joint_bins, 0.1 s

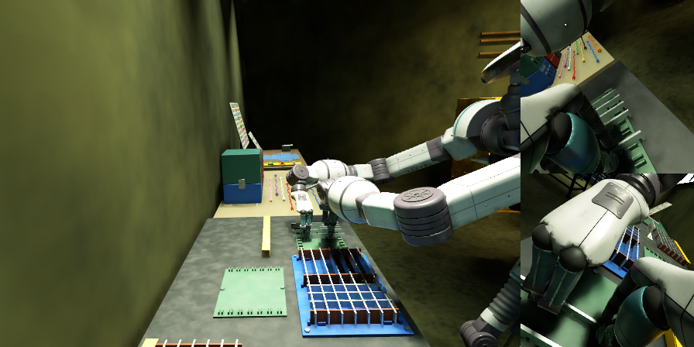R joints 72 46 -47 83 99 -79 -67, 734 -251 28, 0 7 -100, 0 100 7, 0, tips 21 43 153, 24 73 155, 9 54 93. L joints 95 15 -89 89 86 -47 -21, 634 -250 28, 0 -7 -100, 1 100 -7, 1, tips 22 -43 153, 24 -73 155, 9 -54 93. Torso joints 479. Base. Camera 870 1078 558, 3 -98 -20, -100 -3 -4

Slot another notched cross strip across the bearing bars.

128 128 128 128 128 128 128 0 128 128 128 128 128 128 128 128 128 128 128 128 128 128 128 128 1 128 128 128 128 128 128 128 128 128 128 128 128 128
